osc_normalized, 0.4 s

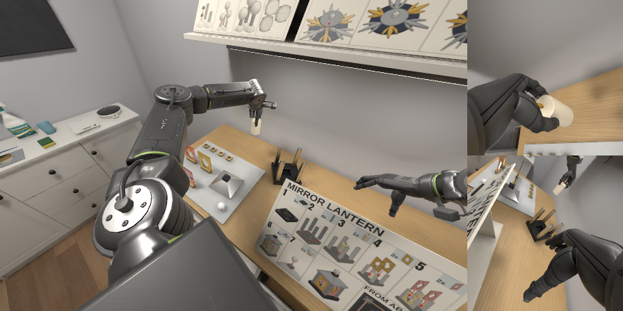R 579 0 241, 0 0 -100, 20 98 0, 81, tips 13 -10 103, 18 89 104, 3 90 105, -11 90 102, -24 88 86. L 604 512 249, -1 0 -100, -80 -59 0, 39, tips 13 -14 104, 18 -64 105, 4 -65 105, -11 -59 102, -23 -60 92. Base. Head 52 44. Camera 107 67 652, 45 57 -69, 78 -62 0

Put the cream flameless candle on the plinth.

[0.000, 0.000, 0.000, 0.000, 0.000, 0.000, -1.00, 0.000, 0.000, 0.000, 0.000, 0.000, 0.000, 0.000, 0.000, 0.000, 0.000, 0.000, 0.000, 0.000, 0.000, 0.000, 0.146, -0.597, 0.034, -0.001, -0.006, -0.139, 0.40, 0.000, 0.000, 0.000, 0.000, 0.000, 0.000, 0.000, 0.000, 0.000, 0.000, 0.000, 0.000, 0.000, 0.000, 0.000, 0.000, 0.000, 0.000, 0.000, 0.000]
